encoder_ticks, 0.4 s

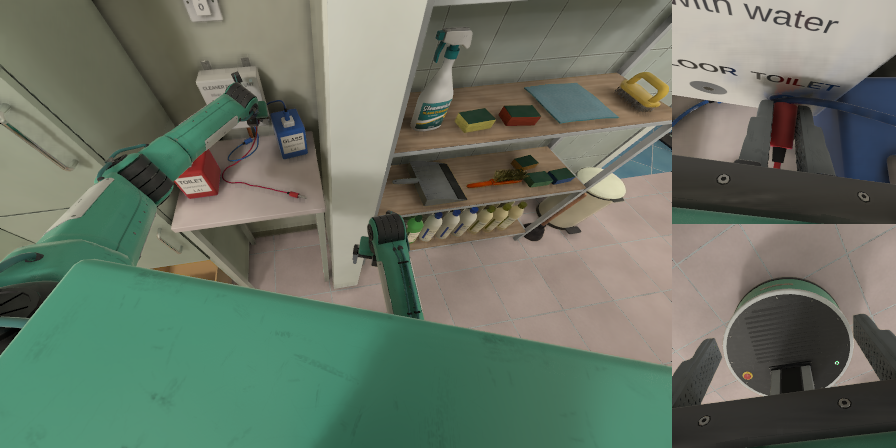R joints 1 -8 -24 108 -7 -112 22, 417 -57 881, 0 0 -100, 0 -100 0, 110. L joints 60 36 -59 56 -144 53 43, 856 450 1026, 64 23 -74, 33 -94 -1, 18. Torso joints 801. Base. Camera 113 10 1577, 52 9 -85, 18 -98 0
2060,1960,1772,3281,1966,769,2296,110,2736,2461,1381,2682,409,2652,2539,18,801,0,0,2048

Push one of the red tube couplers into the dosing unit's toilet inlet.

2059,1960,1772,3283,1966,769,2296,110,2729,2474,1383,2713,398,2659,2558,0,801,1,0,2048
